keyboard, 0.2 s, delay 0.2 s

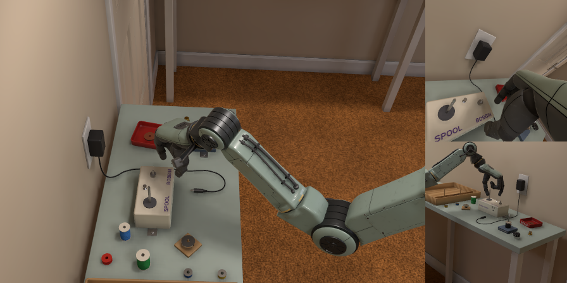R -57 921 830, -6 100 6, -64 -9 76, 28, tips 19 24 149, 20 89 150, 8 52 90, -13 49 80. Camera 1051, 4 71 70, 100 -5 0

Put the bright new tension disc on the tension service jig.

> d15 f1 s44 e1
